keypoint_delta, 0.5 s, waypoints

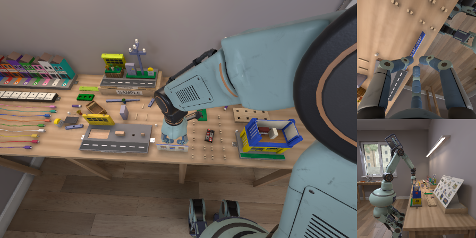R -12 553 258, 1 100 0, -11 0 -99, 15, tips 0 -16 147, 13 8 146, -14 8 147. Base. Camera 1448, 0 84 54, 100 0 0

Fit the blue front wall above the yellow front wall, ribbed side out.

R489539500497500496500500504t500500500i500500500m500500500 B500500500
